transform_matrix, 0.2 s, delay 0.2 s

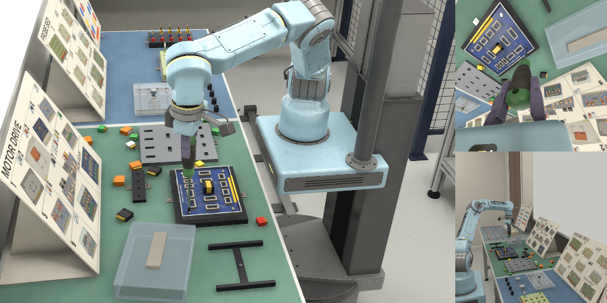R 458 440 197, 2 -2 -100, 42 91 -1, 31. Base. Camera 562 1447 852, -16 -82 -54, -99 16 4
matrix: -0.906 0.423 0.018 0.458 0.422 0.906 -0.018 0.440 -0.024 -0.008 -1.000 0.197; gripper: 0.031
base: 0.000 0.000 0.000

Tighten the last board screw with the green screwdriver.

matrix: -0.707 0.707 0.014 0.463 0.707 0.707 -0.026 0.437 -0.029 -0.009 -1.000 0.195; gripper: 0.000
